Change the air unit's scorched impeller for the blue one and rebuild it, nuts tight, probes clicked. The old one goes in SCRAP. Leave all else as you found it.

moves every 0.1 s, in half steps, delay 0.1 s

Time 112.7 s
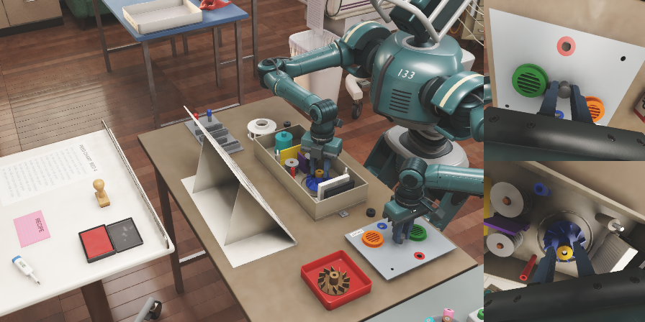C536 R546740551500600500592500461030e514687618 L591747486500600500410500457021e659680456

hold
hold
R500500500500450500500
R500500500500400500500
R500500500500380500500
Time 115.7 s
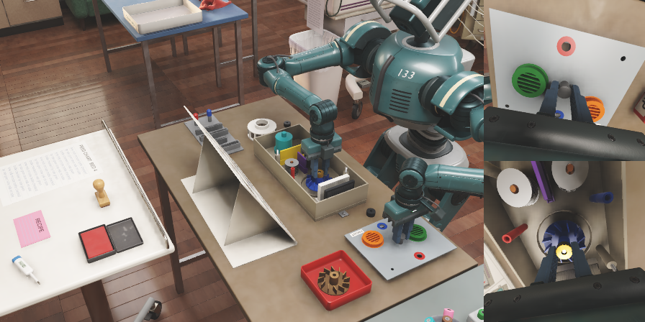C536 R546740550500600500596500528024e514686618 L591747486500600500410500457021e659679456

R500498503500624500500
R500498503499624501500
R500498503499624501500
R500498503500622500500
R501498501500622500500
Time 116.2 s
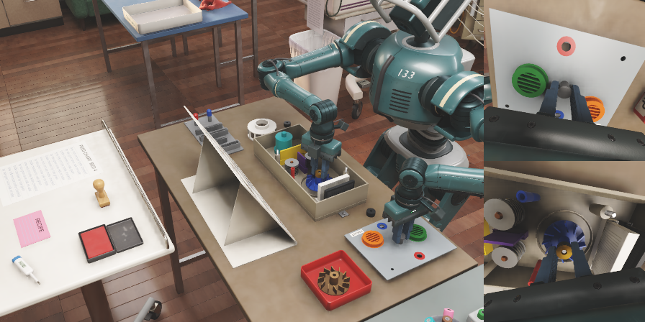C536 R546740550500600500566500425024e515689618 L591747486500600500410500457021e659679456

R501498501500622500500
R501498501499622499500
R501498501499606499510
R501498501500524500506
R500498500500434500500
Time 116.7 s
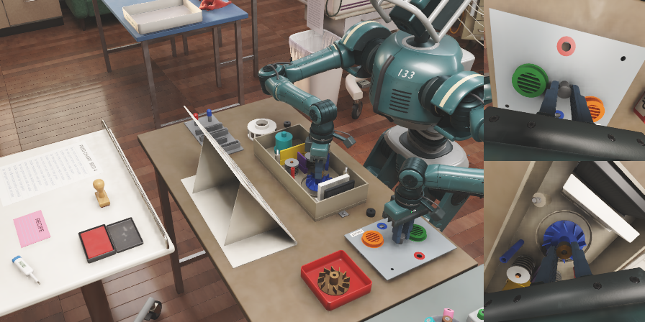C536 R546740550500600500465500406027e515693618 L591747486500600500410500457021e659679456

R500500500500388500500
R500500500500378500500
R500500500500376500500
R500500500500376500500
R500500500500378500500
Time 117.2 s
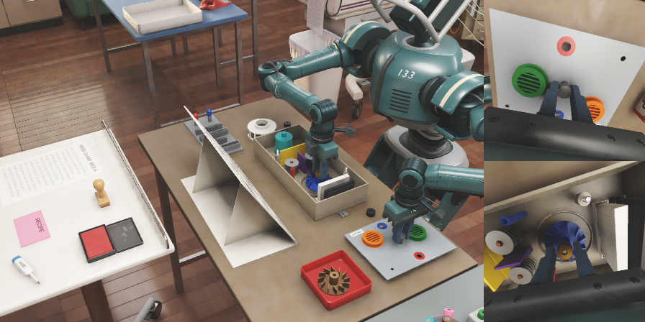C536 R546740550500600500550500413030e515690618 L591747486500600500410500457021e659679456

R500500500500376500500
R500500500500376500500
R500500500500376500500
R500500500500376500500
R500500500501376501500
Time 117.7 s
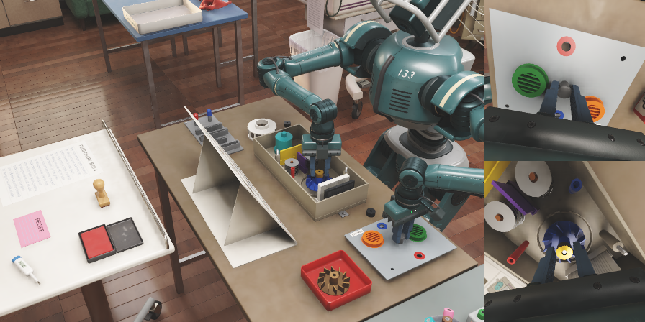C536 R546740550500600500600500507030e514687618 L591747486500600500410500457021e659679456

R500500500501378501500
R500500500501378499500
R500500500501378499500
R500500500500378500500
R500500500500376500500
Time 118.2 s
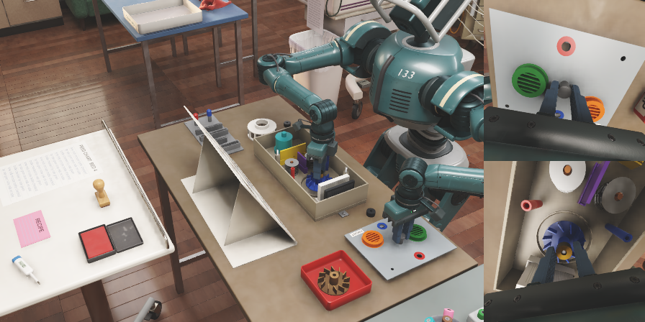C536 R546740551500600500538500593030e514684618 L591747486500600500410500457021e659679456

R500500500500378500500
R500500500500378500500
R500500500500376500500
R500500500501376501500
R500500500501392501470
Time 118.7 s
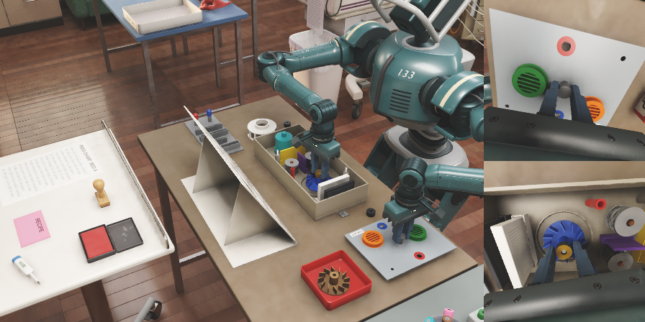C536 R546740550500600500433500574030e514682618 L591747486500600500410500457021e659679456

R500498500500478500500
R500500500500566500500
R500500500500612500500
R500500500500624500500e500504500
R500500500500624500500
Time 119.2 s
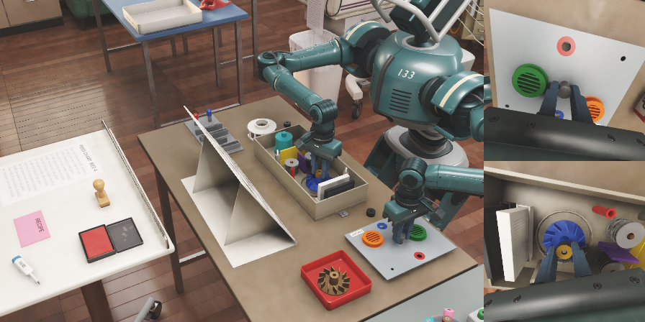C536 R546740550500600500434500575024e514682617 L591747486500600500410500457021e659679456

R499498501499622499500
R499498501499622499500
R499498501499624501500
R499498501499624501500
R499498501500624500500
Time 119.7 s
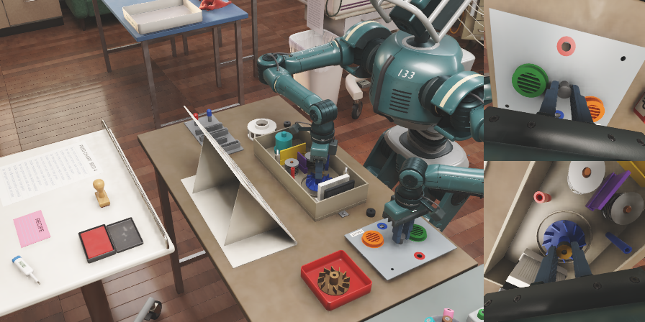C536 R546740550500600500539500592024e514684618 L591747486500600500410500457021e659679456

R499498501500622500500
R499498501500622500500
R499498501499622501500
R500498503499624501500
R500498503500624500500
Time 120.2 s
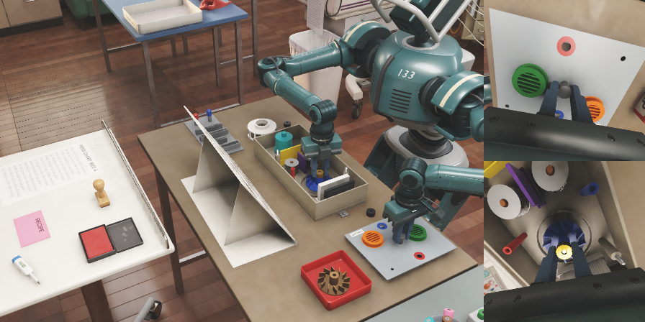C536 R546740550500600500600500505024e514687618 L591747486500600500410500457021e659679456

R500498503500624500500e501502499
R500498503500622500500
R500498503500624500500
R501498501500624500500
R501498501500622500500
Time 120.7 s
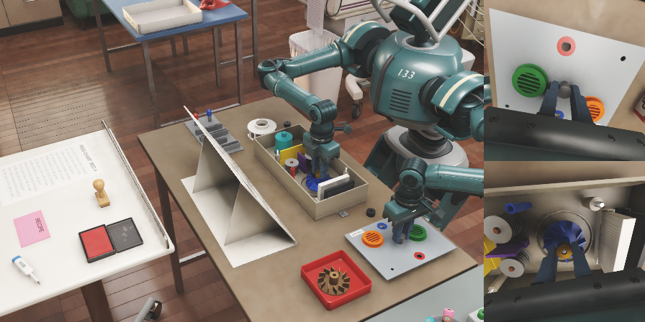C536 R546740550500600500548500412024e515689618 L591747486500600500410500457021e659679456

R501498501500624500500
R499498501500616500500
R499498501500576500500
R499498501500530500500
hold
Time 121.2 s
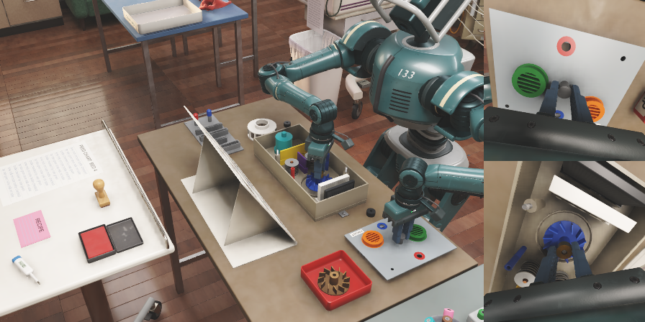C536 R546740550500600500455500411024e515692618 L591747486500600500410500457021e659679456

hold
R501500501500452500510
R501500501500402500507
R500498500500378500500
R500500500500376500500
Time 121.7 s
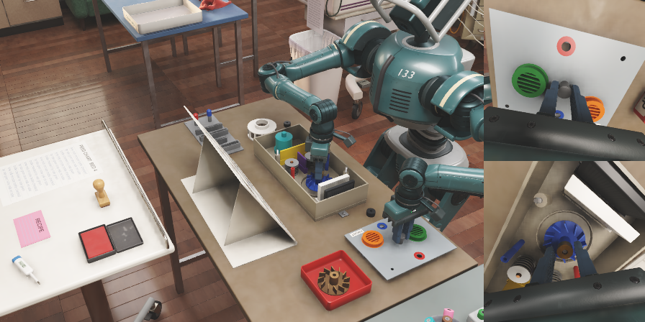C536 R546740551500600500484500401030e515691618 L591747486500600500410500457021e659679456

R500500500500376500500
R500500500500378500500
R500500500500376500500
R500500500500394500469
R500500500500476500500
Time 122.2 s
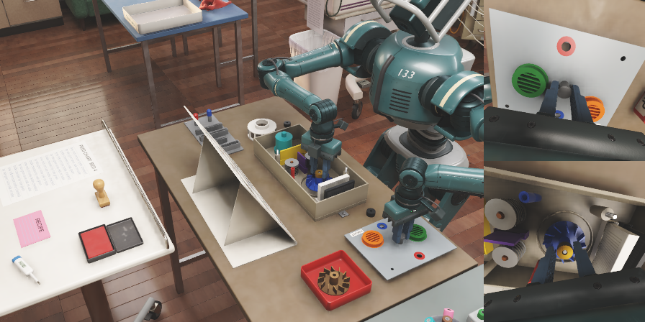C536 R546740551500600500582500443030e514688618 L591747486500600500410500457021e659679456

R500500500500566500500
R499500499500614500500
R499500499500624500500
R500500500500474500500
hold
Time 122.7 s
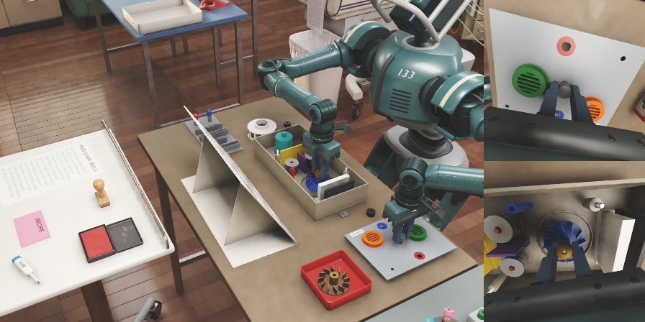C536 R546740550500600500548500412024e515689618 L591747486500600500410500457021e659679456

hold
hold
hold
R501500501500524500500
R501500501500550500500
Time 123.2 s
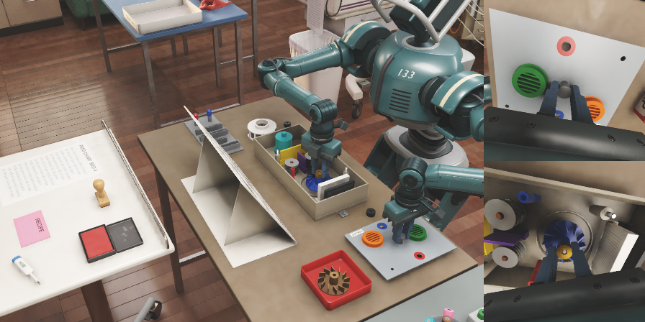C536 R546740550500600500575500433024e514688618 L591747486500600500410500457021e659679456

R500500500500564500500
R499500499500560500500
R500500500500538500500
R499500501
hold
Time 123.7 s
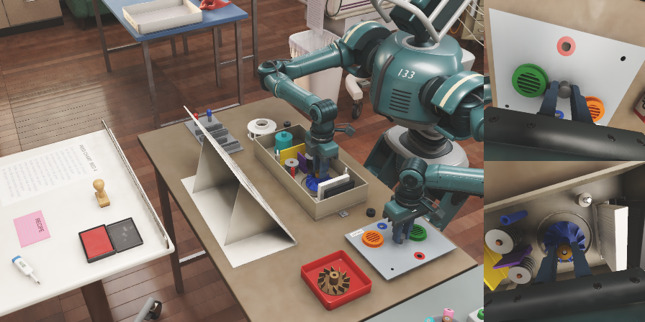C536 R546740550500600500540500408024e515690618 L591747486500600500410499457021e659679456

hold
R499500501500502500510
R499500501500502500508
R500500500
hold
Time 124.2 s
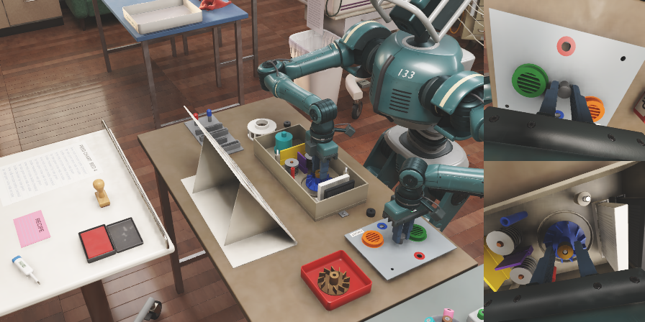C536 R546740551500600500538500408032e515690618 L591747486500600500410499457021e659679456

R501488499
R500468500
R492452515
R479446541
R465456568500500500538
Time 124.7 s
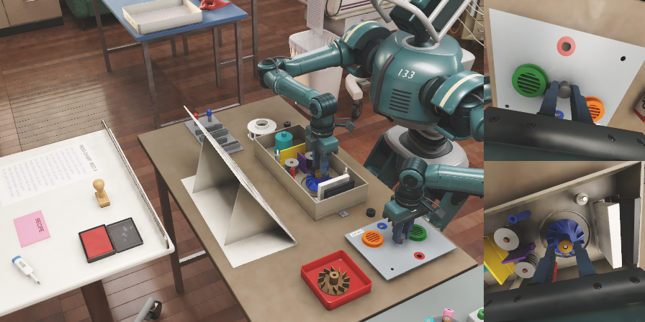C536 R546734552500600500538500408031e514687619 L591747486500600500410499457021e659679456

R452476592
R446494605
R443500610
R443500610
R445500609
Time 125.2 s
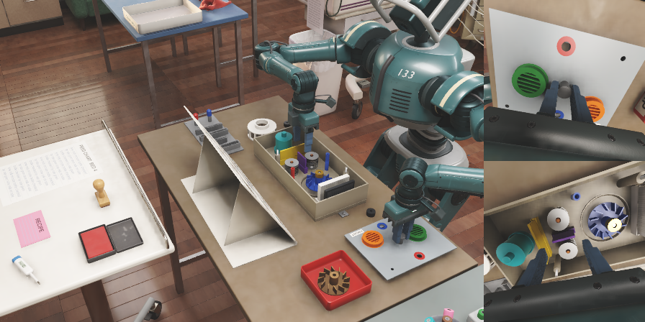C536 R534728575500600499538499408063e513684647 L591747486499600500410499457021e659679456

R445502612
R445502612
R445500609
R443500608
R443502608
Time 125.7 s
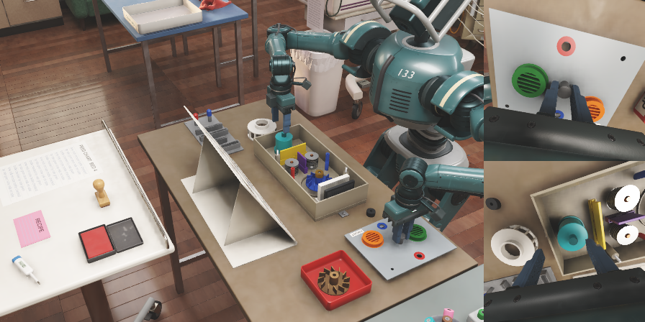C536 R519728605500600499538499408069e526682679 L591747486499600500410499457021e659679456

R444504606
R455512591503500500500
R469522564
R482522535
hold
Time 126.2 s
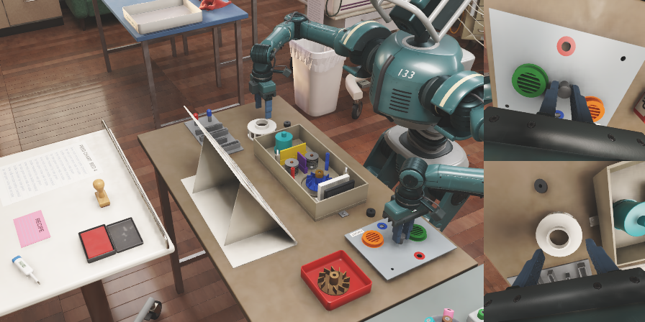C536 R507731629500600500538500408069e541679695 L591747486499600500410499457021e659679456

hold
hold
hold
R501526499
R501552499
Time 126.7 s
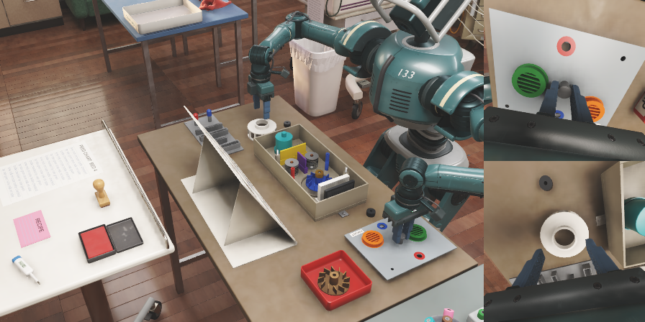C536 R506732631500600500538500408069e542679696 L591747486500600500410500457021e659679456

R500562500
R500552500
R500532500499500501500
hold
hold
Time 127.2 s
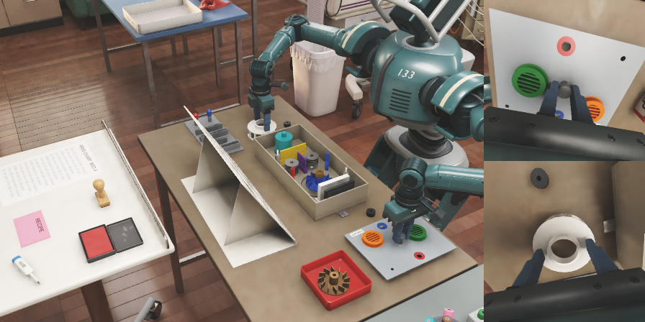C536 R506745631500600500538500408069e542681696 L591747486500600500410499457021e659679456

R501500501500500500460
R501500501500500500460
R500500500500500500460
R500500500500500500460
R500500500500500500490
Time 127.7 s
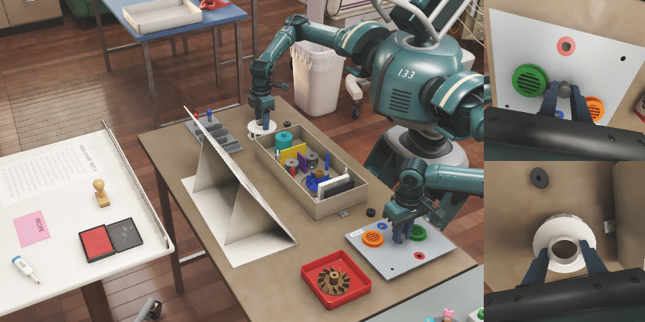C536 R507745631500600500538500408051e542681696 L591747486500600500410499457021e659679456

R500500500500500500490
R500500500500500500490
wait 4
R501470496
R504440490
R514414472e482484487
R526404451e466482472
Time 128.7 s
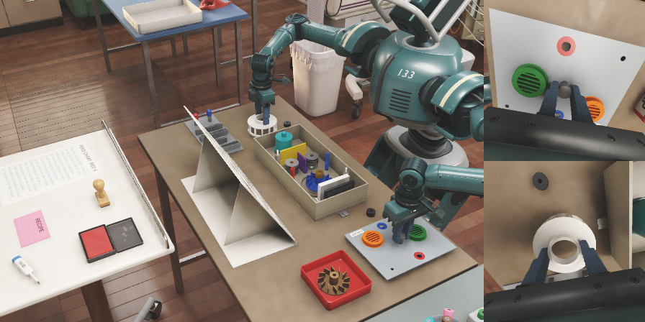C536 R507737630500600500538500408051e542680696 L591747486500600500410499457021e659679456

R537412426
R547432410
R552454398
R554468393
R555480388
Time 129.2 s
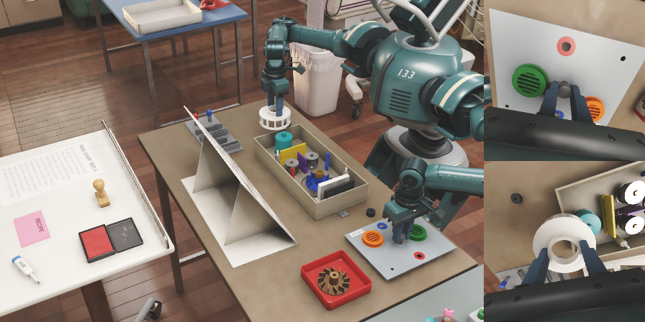C536 R518718607500600500538501408051e528678683 L591747486500600500410500457021e659679456

R557488387
R557494387e450490376
R557498387e463484374
R557498387e476468378
R557498387e488466373
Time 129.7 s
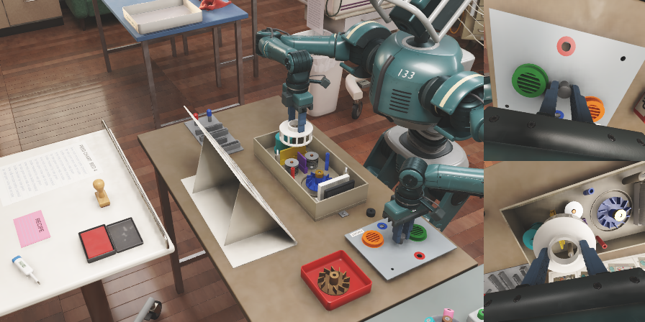C536 R533716577500600501538501408051e513676651 L591747486500600500410500457021e659680456

R557500390
R554504395
R540514420
R524522449
R510518477
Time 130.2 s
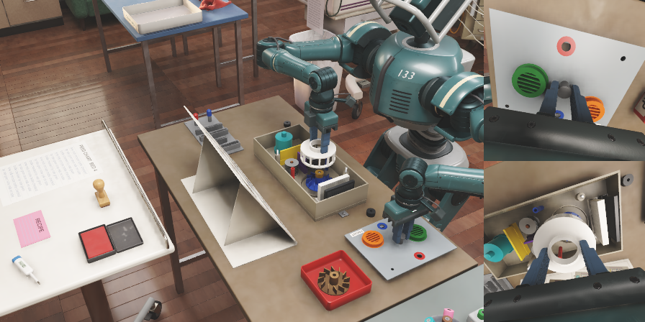C536 R545717552500600501538501408051e513671620 L592747486500600500410500457021e659680456

hold
hold
R500500500
R500504500
R500526500
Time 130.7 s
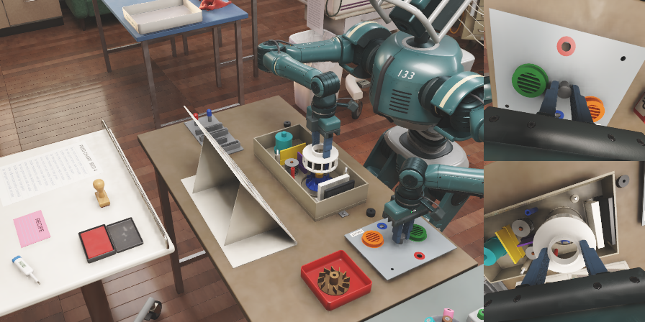C536 R546719550500600500538500408051e514672617 L591747486500600500410500457021e659680456

R500548503
R501560501
R500560500
R500558500
R500554500
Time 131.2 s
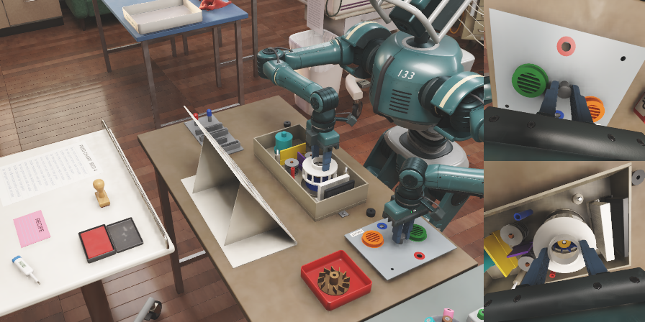C536 R546732550500600500538500408051e514679617 L591747486500600500410500457021e659680456

R500546500
R500536500
R500522500
hold
hold
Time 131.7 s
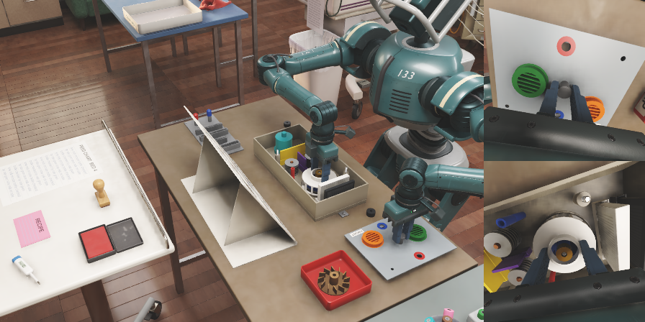C536 R546741550500600500538500408051e514684618 L591747486500600500410500457021e659680456

R499502499500500500511
hold
hold
hold
R501496501 L500496500500502500500
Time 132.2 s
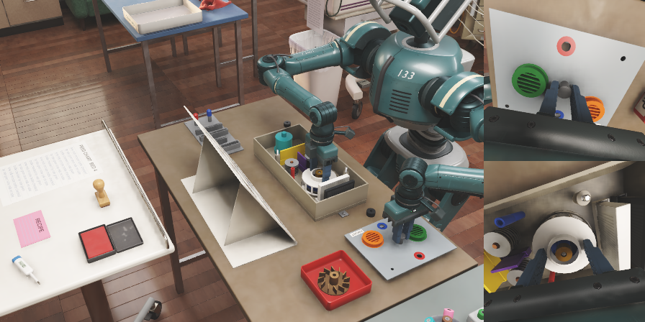C536 R546742550500600500538500408062e514685617 L591747486500600500410500457021e659680456

R501478501 L499470501500512500500
R499458504 L493440507500522500500
R497444519500490500500 L481414526500536500500
R492446539500478500474 L466402547500548500500
R485462573500464500500 L450412570500554500500
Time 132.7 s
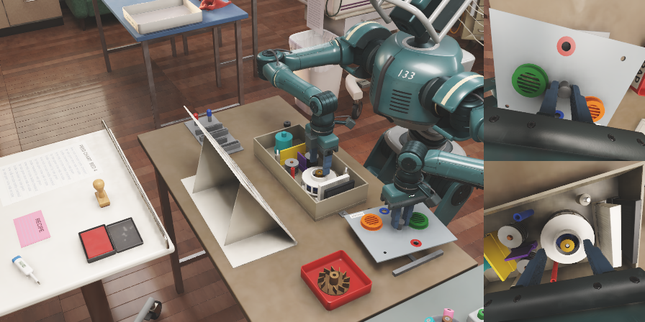C536 R546733553500600500543500410062e513681619 L589734490500600500403500476021e657679455

R479484600500454500500 L439434585500554500500e361494487
R477498614501450499500 L431458597500552500500e344492499
R479506619503450500500 L427474601500552500500
R478508620501450501500 L426488603500552500500
R476508622500450500500 L426494606501554501500
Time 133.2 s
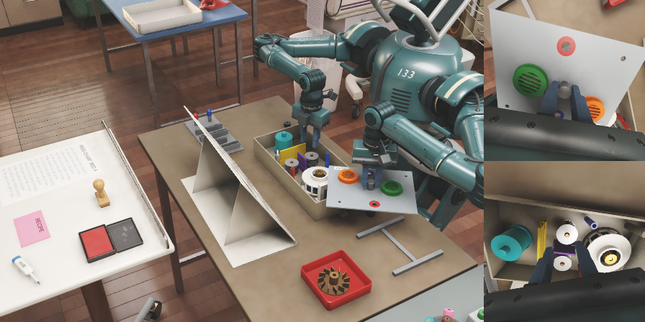C536 R541730580500600500576500435036e513678646 L572720514500600500403500525021e621678454

R478508620501450499500 L426498606501554501500
R478508620503450500500 L426500606501552501500e376494574
R478506620501448501500 L424502604501552501500
R478506620500448500500 L426502606501552501500
R478508623501448499500 L426504606501554501500
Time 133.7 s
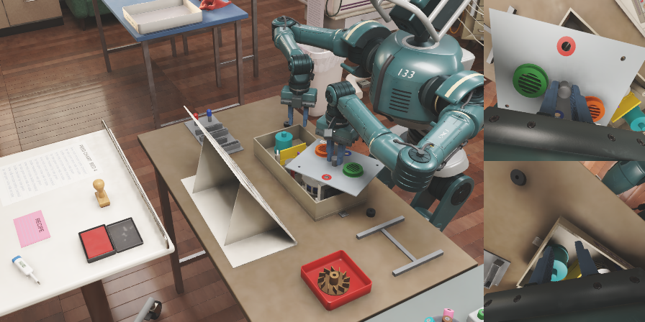C536 R535732612499600499597500476036e529678683 L552721542500600500426500568021e586678472

R478512620503450500500 L430506598501552501500
R480522614501448501500 L446516575501542501500
R481534601500450500500e607490554 L466524547501530501500
R488542570501458499500 L484518521501516501500
R493542537501470501500
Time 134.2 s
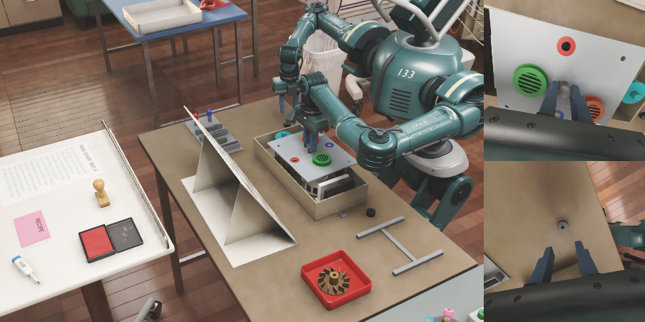C536 R530738641500600499598500521036e562675707 L539724562500600500456500590021e569679493

R498528514501484501500 L499500499
hold
hold
hold
R501524499 L500510500
R501546499 L500522500
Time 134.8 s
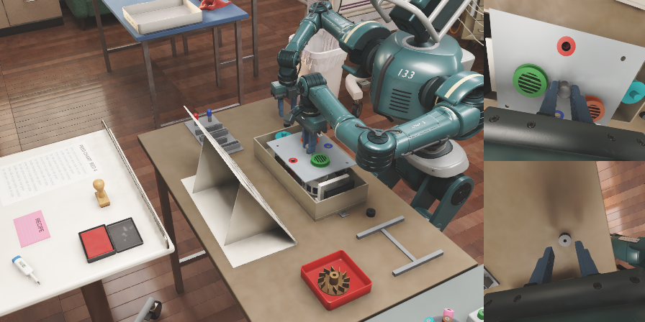C536 R530742644500600500595500531036e566674708 L539725562499600500457499590021e569679494

R500554500 L500526500
R500548500 L500522500
R500528500 L500520500
R500508500 L500520500
L500512500
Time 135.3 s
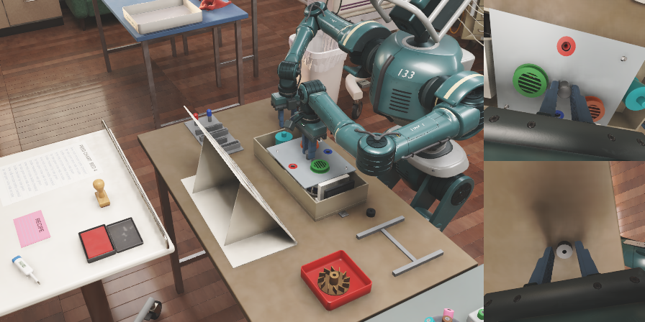C536 R530754644500600500595500531036e562675707 L539731562499600500457499590021e569682493

hold
hold
R500500500500500500464
hold
hold
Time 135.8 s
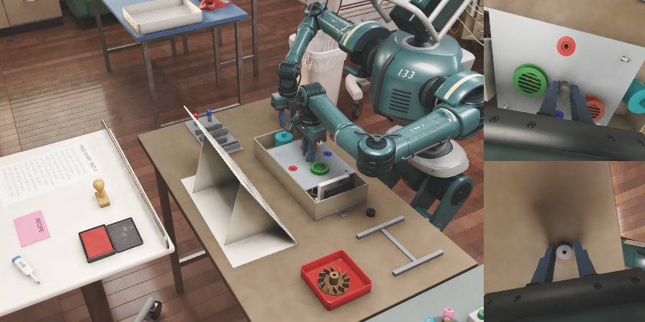C536 R530754644500600500595500531027e562675707 L539732562499600500457500590021e569683493

hold
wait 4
L500502500499500501513
hold
L500502500500500500500
hold
